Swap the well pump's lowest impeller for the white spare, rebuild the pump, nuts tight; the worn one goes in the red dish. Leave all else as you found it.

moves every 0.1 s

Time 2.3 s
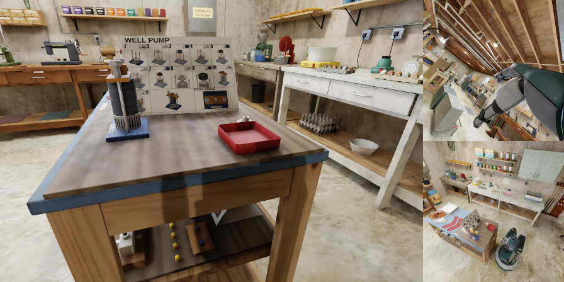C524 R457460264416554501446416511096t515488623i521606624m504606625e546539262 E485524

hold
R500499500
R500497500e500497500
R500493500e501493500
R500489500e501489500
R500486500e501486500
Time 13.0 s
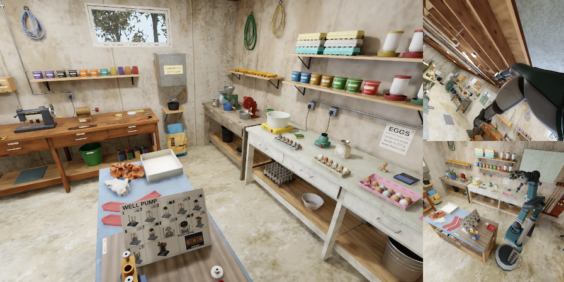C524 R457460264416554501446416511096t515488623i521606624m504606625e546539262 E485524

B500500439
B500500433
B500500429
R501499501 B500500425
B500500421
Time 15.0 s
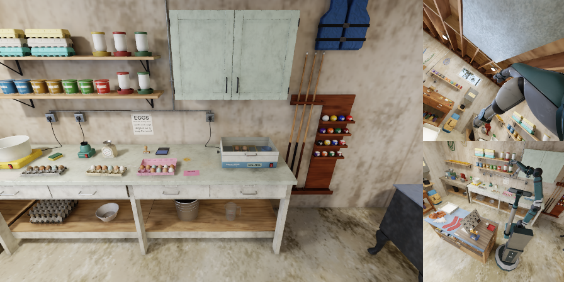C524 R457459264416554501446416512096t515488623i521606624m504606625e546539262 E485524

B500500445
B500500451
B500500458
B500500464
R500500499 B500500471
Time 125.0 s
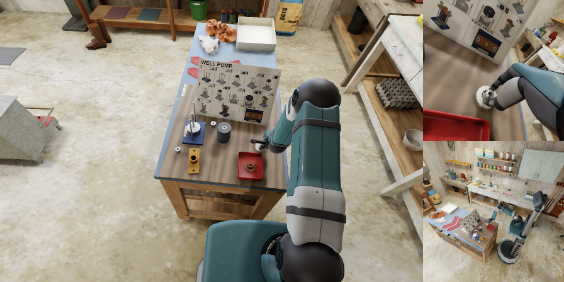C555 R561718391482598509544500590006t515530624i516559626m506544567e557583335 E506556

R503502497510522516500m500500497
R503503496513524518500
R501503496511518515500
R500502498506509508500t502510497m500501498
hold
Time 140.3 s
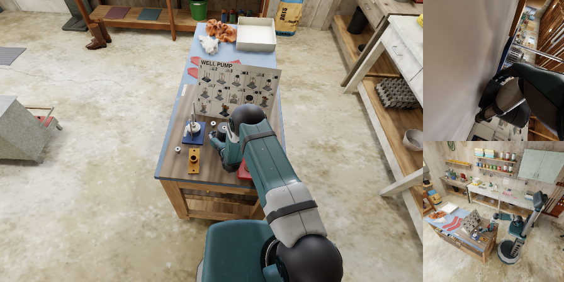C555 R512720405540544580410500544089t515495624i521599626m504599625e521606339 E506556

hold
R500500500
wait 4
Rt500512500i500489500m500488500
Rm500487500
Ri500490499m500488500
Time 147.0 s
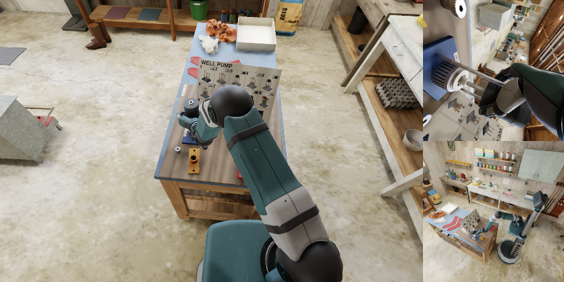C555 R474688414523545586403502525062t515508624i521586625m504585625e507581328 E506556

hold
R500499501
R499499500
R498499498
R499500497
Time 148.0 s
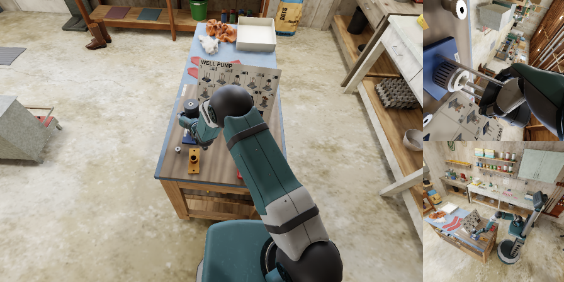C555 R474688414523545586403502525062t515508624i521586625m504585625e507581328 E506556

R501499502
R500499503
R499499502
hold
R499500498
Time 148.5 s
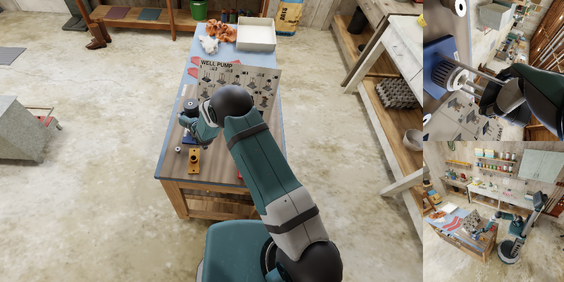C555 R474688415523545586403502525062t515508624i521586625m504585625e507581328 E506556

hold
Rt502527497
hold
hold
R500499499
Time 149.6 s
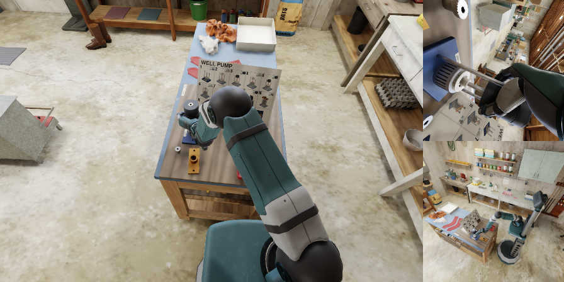C555 R474689414523545586403502525062t516508625i521586625m504585625e507582329 E506556

R500513500
R500515500
R500516499
R500516499
R500516499
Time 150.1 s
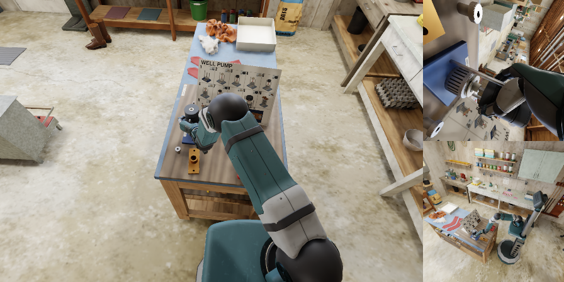C555 R474696414523545586403502525062t516508625i521586625m504585625e506589330 E506556

R500515498
R500514498
R500513498
R500511499
R500509499
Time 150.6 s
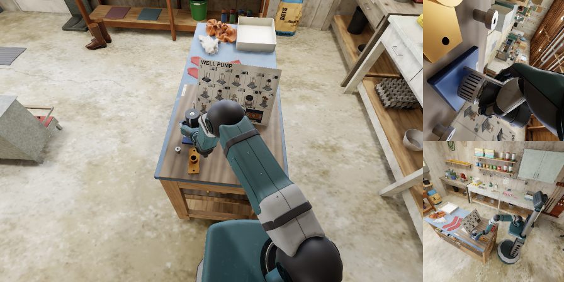C555 R474705414523545586403502525062t516508625i521586625m504585625e505596332 E506556

R500506499
hold
hold
Rt500527496
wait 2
R500501500t500514499i500491500m501496500
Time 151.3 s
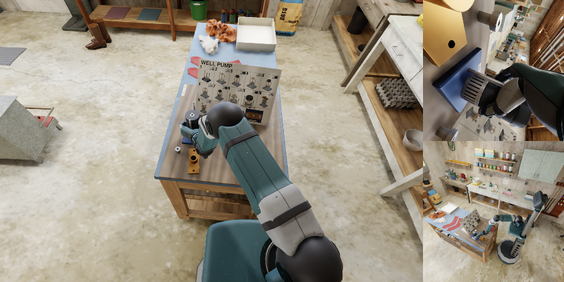C555 R474706414523545587403502525062t515508625i521586625m503585625e505597332 E506556

Rt501500500i500499500m500499500
Rt500498500i500502500m500502500
R500500499t500496500i500504500m500504500
R499498492500499499500t500491500i500511500m500512500
R497496483500498500500t500488500i500513500m501515500
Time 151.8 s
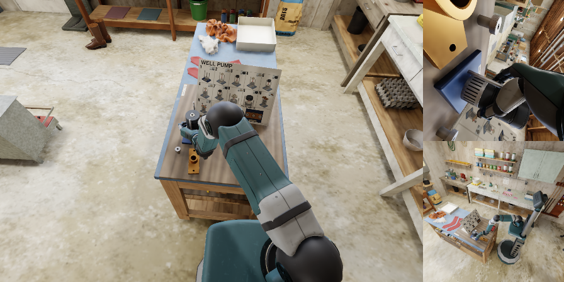C555 R473706412522544587403502524078t516500625i521594626m503592625e505597331 E506556

R494494472500497500500t500491500i500508500m501510500
R492492464500496500500t499497500
R491491460499495500500m500499500
R492492461497496502500m500499500
R497493467491501507500
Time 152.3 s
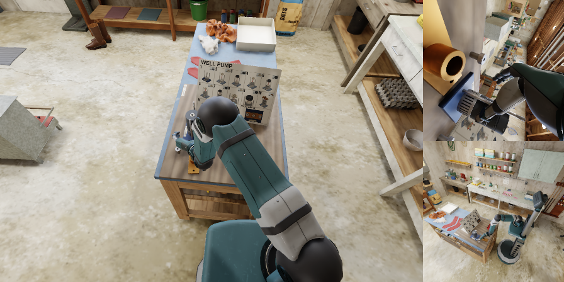C555 R469702393516548587402500518089t515495625i521599626m504599625e500588327 E506556

R501494473483507512500
R506495479475514516500
R509496483470519519500
R511498486468524520500
R512499487468527520500
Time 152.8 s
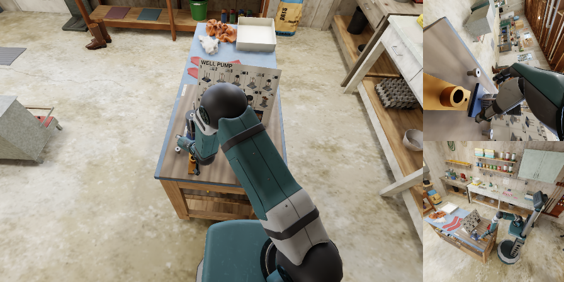C555 R472702381515586549415486550089t515495625i521599626m504599625e503575323 E506556

R512499488469529519500
R511499488472529517500
R510499489476526514500
R509500491481522510500
R506501494487515506500
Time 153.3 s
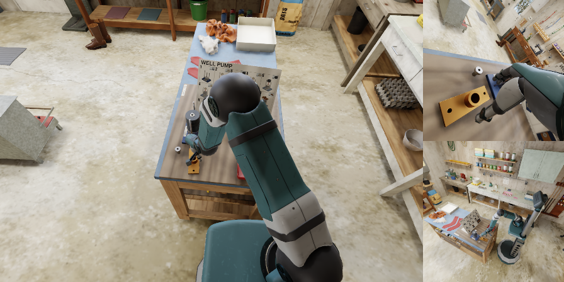C555 R477702374502600505450497586089t515495625i521599626m504599625e507568322 E506556

R504500497493510504500
R502500499497505502500
hold
hold
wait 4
R499505499t500510500i500489500m500488500
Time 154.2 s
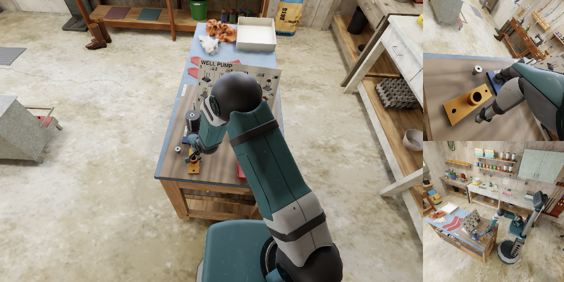C555 R477703373500600500455500589089t515495625i521599626m504599625e508567322 E506556

R497512498500499500500
R495520497t500510500i500490500m500488500
R494524496500498500500t500508500i500491500m500495500
R495523496t500508500i500497500m500495500
R497519498t500501500i501497500m500496500
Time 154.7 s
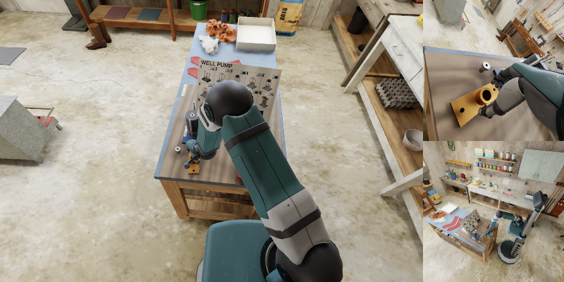C555 R475712372500600500453500588061t515509625i521584626m504585626e505575324 E506556

R499513499t500501500i501497500
R500509500t500501500
hold
hold
Rt500499500m500499500
Rt500505499i499495499m500497499
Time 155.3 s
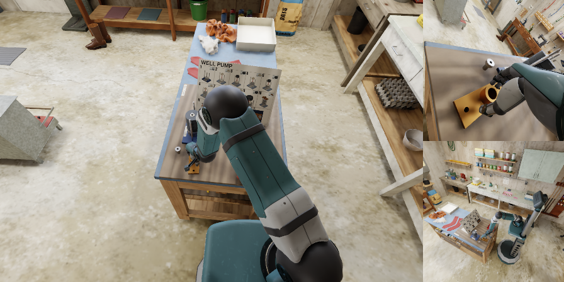C555 R475716372500600500453500588052t515513625i521579625m504580625e504579326 E506556

Rt500501500i500500499m500499500
Rt500506499i500496499m500498499
Rt500499500i500503500m500501500
Rm500501500
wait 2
Rt500506500i500494500m500494500
Rt500512500i500488500m500488500
Rt500512500i500488500m500488500
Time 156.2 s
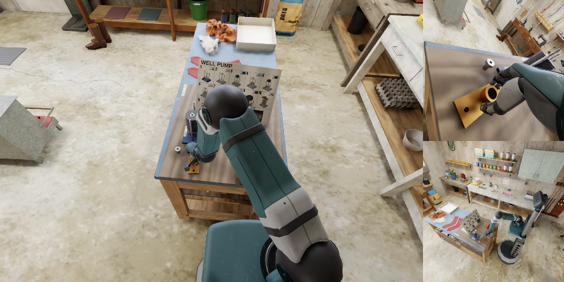C555 R475716372500600500453500588043t515517625i521576625m504576625e504579326 E506556

Rt500511500i500489500m500489500
Rt500503499i500499500m500501500
Rt501512497i500495499m500500499
Rt502521494i499490497m500497498
Rt502522493i499487496m500494497
Rt502524493i499483495m500490497
Rt502525492i499482495
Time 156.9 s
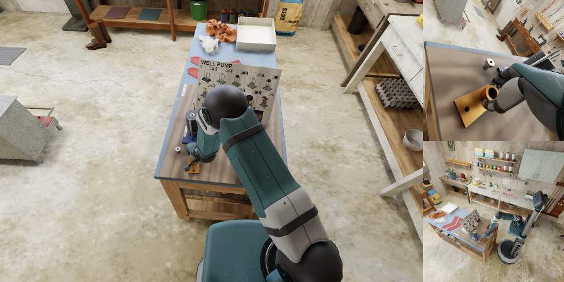C555 R475716372500600500453500588032t515523624i521570625m504570625e504579326 E506556

hold
hold
R500495500t502526492
R501488500
R503477502500501500500
R507466504
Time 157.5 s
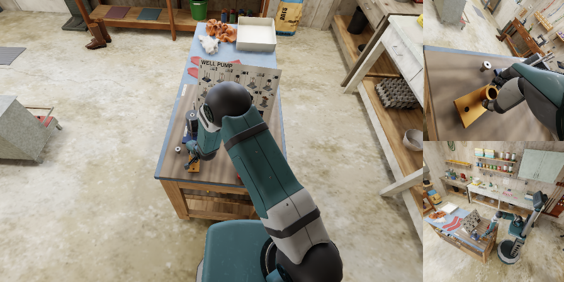C555 R476711372500600500454500589032t515523624i521570625m504570625e505576324 E506556

R512454508500503500500
R516449511500504500500
R518448512500505500500
R519449512500505500500
R519448513500505500500
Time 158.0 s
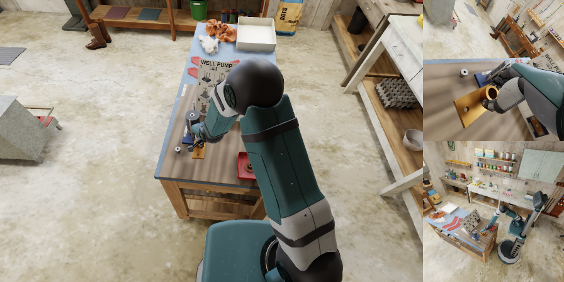C555 R484686377499600500460499592032t515523624i521570625m504570625e514557316 E506556

R519449514500504499500
R515455517500504499500t501526492i500483495
R509461521500503500500
R500470528500502500500
R492478534
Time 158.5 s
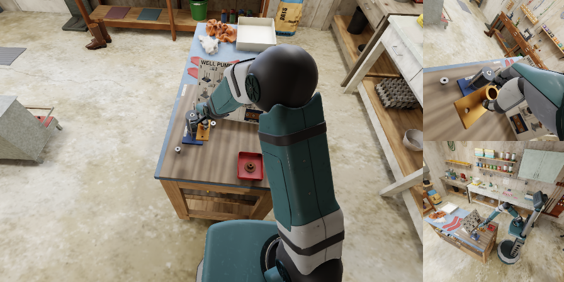C555 R488667389500600500465500594032t514523624i521570625m504570625e521547309 E506556

R484487539
R478492543500499500500
R474496545
R475498544501498500500
R481503534
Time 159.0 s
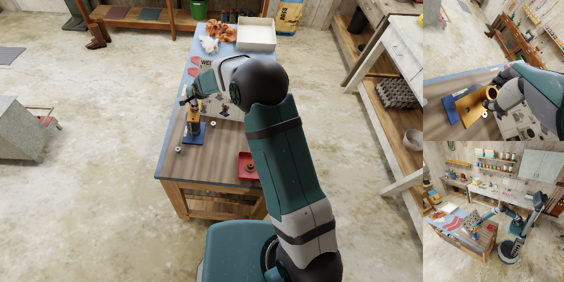C555 R477665411500600499463501593032t514523624i521570625m504570625e517558318 E506556

R488507522
R494508510
R498506503
hold
R501499499
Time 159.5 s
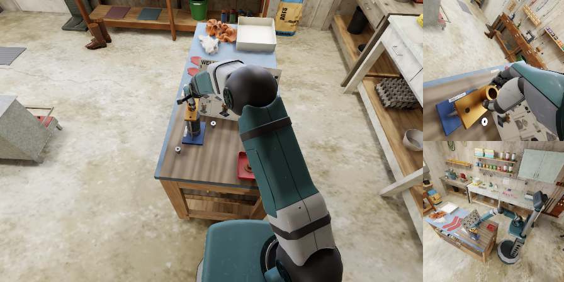C555 R474669415500600500463500593032t514523624i521570625m504570625e515565323 E506556

hold
hold
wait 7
R501497499500502501500t503525493m501490497
R501497498499504502500
R500497499499503502500
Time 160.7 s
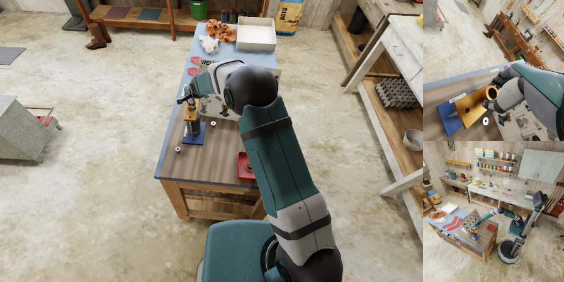C555 R474669414498600499466500594032t515523624i521570625m504570625e515565323 E506556

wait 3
R501497499
hold
hold
R501499499
R501500499500501501500
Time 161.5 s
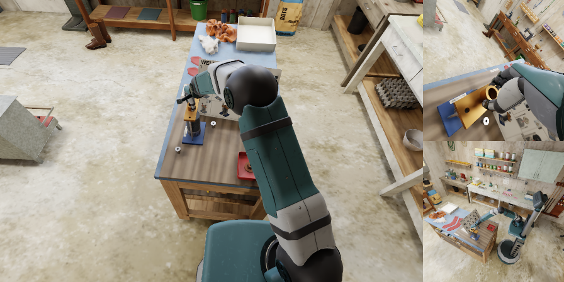C555 R474669414498600499466500594032t515523624i522570625m504570625e515565323 E506556

R501502499
R501503500
R501503500
R500501500
R500499499
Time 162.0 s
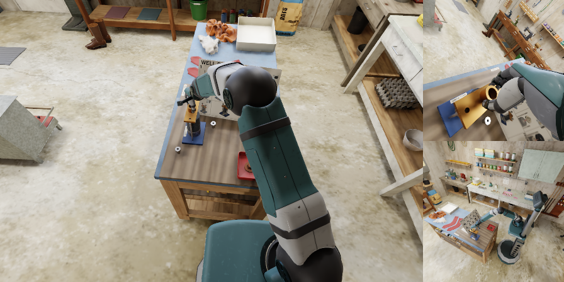C555 R474672414497600499467500595032t515523624i522570625m504570625e515566323 E506556

hold
hold
Rt504526493
hold
hold
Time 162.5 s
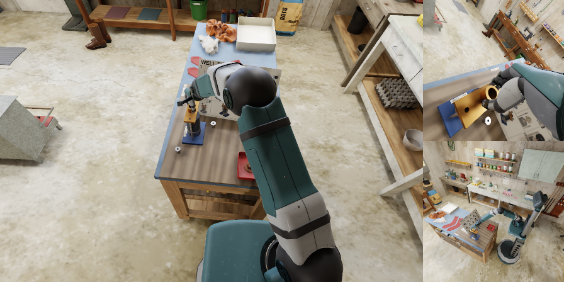C555 R474672414497600499467500595032t515523624i522570625m504570625e515566323 E506556

hold
R501499500
R501501500
R501504500
R501506500
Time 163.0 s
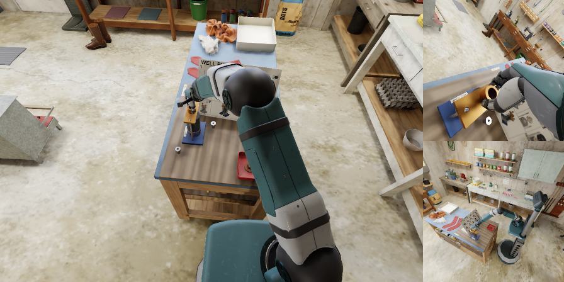C555 R474674415497600499467500595032t516523625i522570625m504570625e515567324 E506556

R501506500
R501503500500501500500
R502501500
R502500499
R501500500
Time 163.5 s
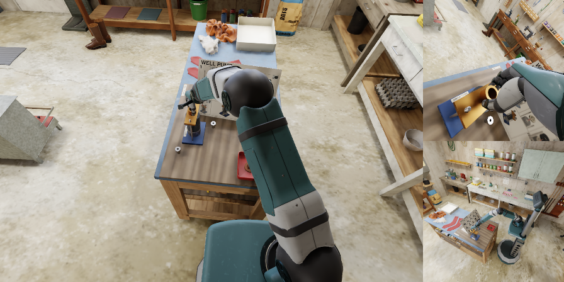C555 R475677415497600499468500595032t515523625i522570625m504570625e514569325 E506556

hold
R500498500
R500498499500500500500
hold
R501498498
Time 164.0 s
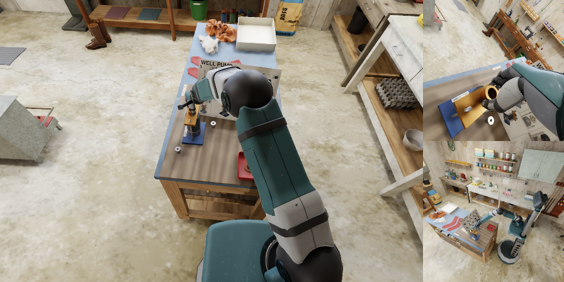C555 R474677415497600499468500595032t515523625i522570625m504570625e514569325 E506556

R501499499
R501500500
R500500500
R501500500
hold
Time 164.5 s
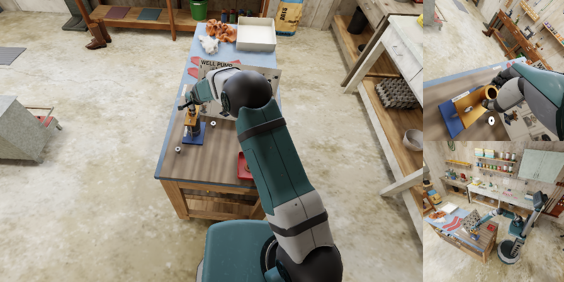C555 R474678415497600499468500595032t516523625i522570625m504570625e514570326 E506556

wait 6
R501501500t501513497i499491498m500495498
R501502500t500499500i500499500m500499500
Rt500498500i500502500m500502500
Rt500496500i500504500m500504500
Rt500490500i500511500m500511500
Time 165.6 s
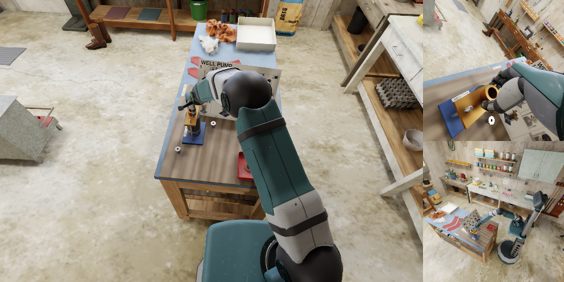C555 R474679415497600499468500595038t515520625i522573625m504573625e514570326 E506556

Rt500489500i499513500m500512500
Rt500493500i499508500m500507500
Rt500498500i500502500
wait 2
Ri500499500
R500499499t500501500
R500496499
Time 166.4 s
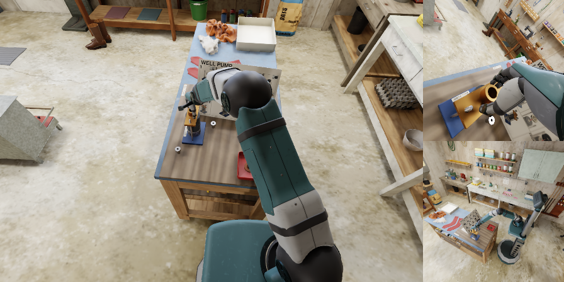C555 R474679415497600499468500595055t515511625i522582626m504582625e514570326 E506556

R500490500
R500483500
R500476500
R501476500
R501482500
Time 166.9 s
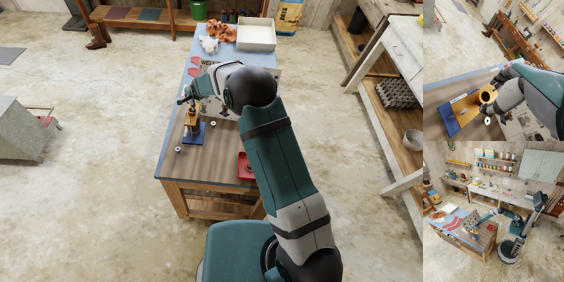C555 R474671415497600499468500595055t515512625i521581626m504582625e515565323 E506556

R500490500
R500496500
hold
hold
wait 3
R500501501
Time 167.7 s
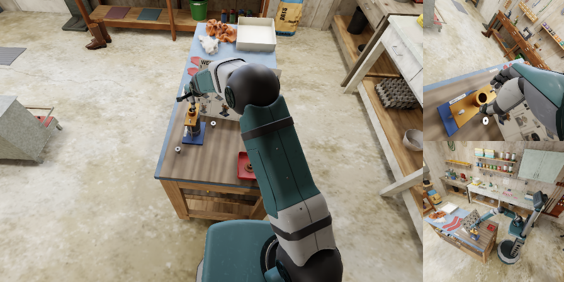C555 R474667415497600499468500595055t515512625i521581626m504582625e515563322 E506556

hold
hold
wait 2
Rt500497500i499504501m500495498
Rt500490501i497512501m500482489
Rt500482500i495519500m501468472
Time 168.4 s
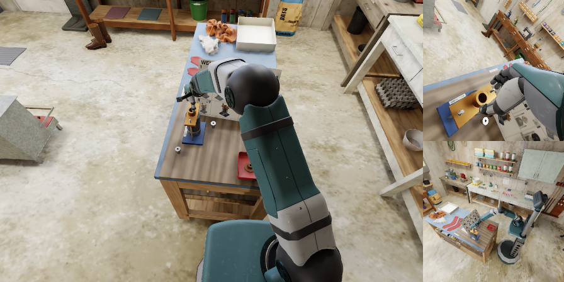C555 R474667415497600499468500595057t515509625i520586627m504575622e515564322 E506556

Rt500479498i495519497m502468460
Rt500485497m503480461
hold
Rm500499490
Rm500500497
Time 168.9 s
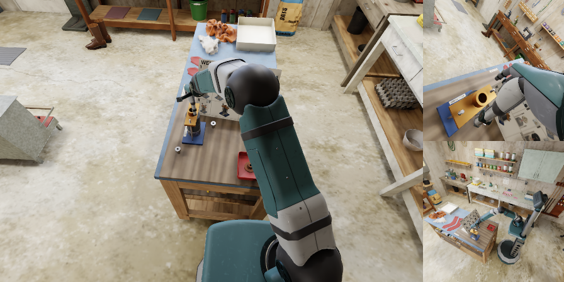C555 R474667415497600499468500595071t515488623i516605624m507544576e515564322 E506556

hold
hold
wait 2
R494502489500498500500t500516502i500483502
R487504476500495499500t500518502i500482502
R479508462501492499500t500516501i500484501
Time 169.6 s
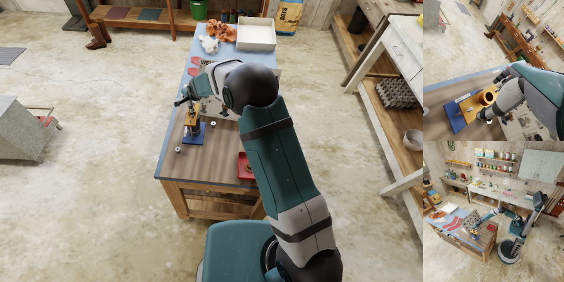C555 R471668409498600499464500593050t515502625i516590626m507544575e514562321 E506556

R474513455501491499500t500511500i500489500
R475523456500491499500t500512500i500489500
R479533464500492499500t500513500i500488500
R484545473500494499500t500507500i500495500m500500499
R488552480500496499500t500501500i500496500
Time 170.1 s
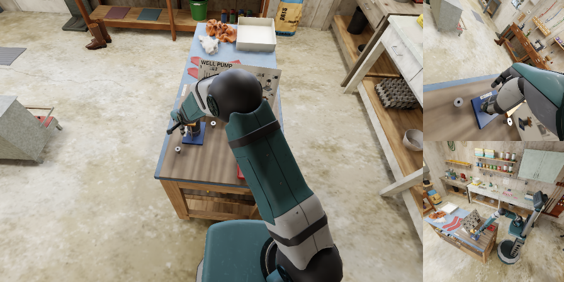C555 R461685391500600500451500587028t515517625i516576626m507544574e507563318 E506556

R492549485500497500500t500502500
R494540489500498500500t500503500
R496528493500498500500t501509498i501490498m500500499
R496517495t500502500i499499500m500500501
R498508497
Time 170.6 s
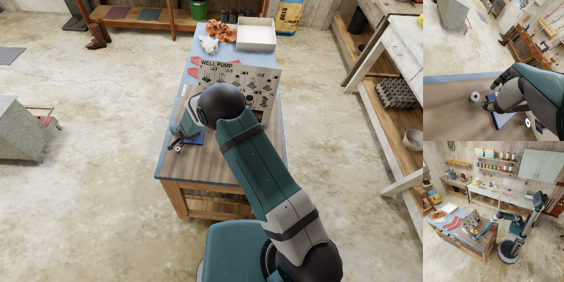C555 R458701386500600500448500586021t516522624i516570625m507544574e501574322 E506556

R500502499i499505501
hold
hold
R500500500
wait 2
R499505499
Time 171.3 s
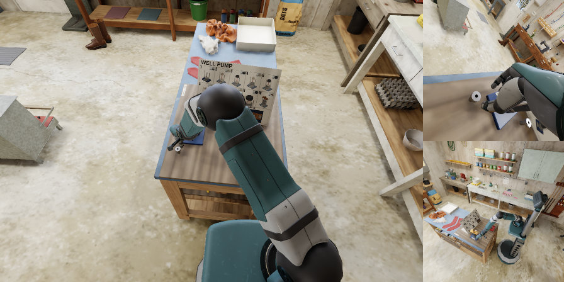C555 R458701386500600500448500586024t515520625i515574626m507544575e501575322 E506556

R497511498500499500500
R494519497
R493523496500499500500
R495523497500499500500
R498519498
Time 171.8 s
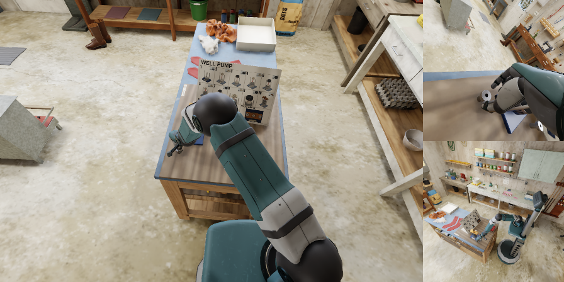C555 R455712385500600499447501585024t515520625i515574626m507544575e498582324 E506556

R500513499
R500508500
hold
hold
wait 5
Rt500514500i500487500
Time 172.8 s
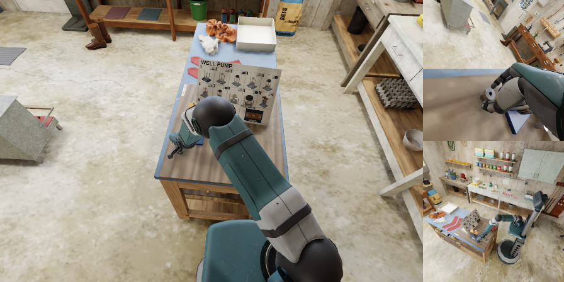C555 R455714385500600500447500585024t515520625i515574626m507544575e498586325 E506556

hold
Rt500507500i500492500
Rt500505498i501495498m500500499
R500501500t501510497i502491497m500500497
Rt501514496i502488496
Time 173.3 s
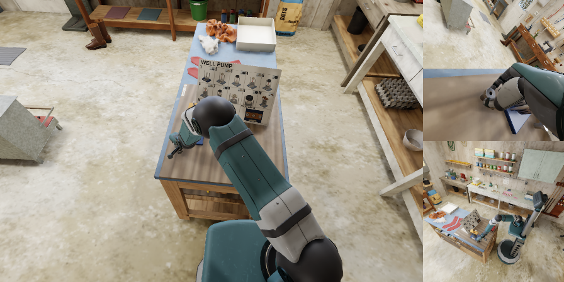C555 R455715385500600500447500585012t515528625i515565625m507544574e498586325 E506556

Rm500500497
Rt502514496i502487496m500500497
Rm500500497
Rm500500497
hold
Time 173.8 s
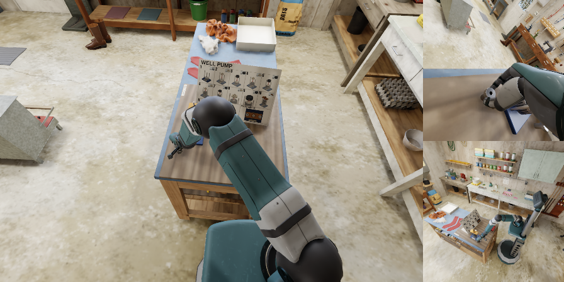C555 R455715385500600500447500585010t515529624i516565625m507544569e498586325 E506556

R500497500m500500497
R500492500
R501483500
R502473502m500500497
R505463504500501500500
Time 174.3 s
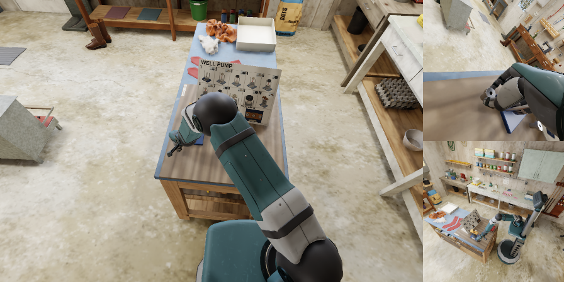C555 R455710385500600500447500585010t515529624i516565625m507544566e499581323 E506556

R507455507500502500500
R509451509500502500500m500501498
R510449510500502500500
R510449509500502500500
R511448509500503500500
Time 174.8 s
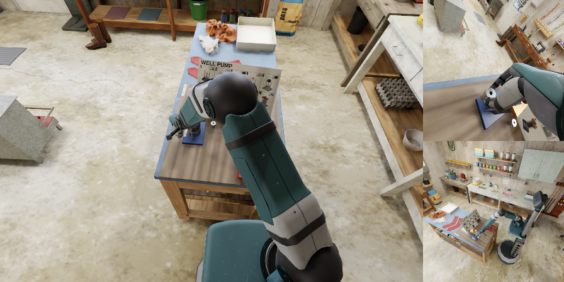C555 R460684389500600500450499587011t515529624i516565625m507545563e506563317 E506556

R512450511499503500500
R513454513499503500500
R518466518500504500500
R526482525500506500500
R525497524500506500500
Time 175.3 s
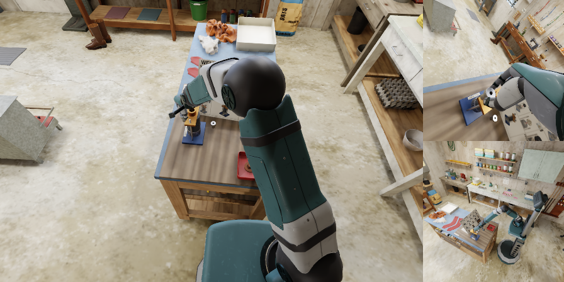C555 R468664397500600500457499590011t515529624i516565625m507545563e514553313 E506556

R516507515t503514496
R507508506
hold
R502501500500500500500
hold
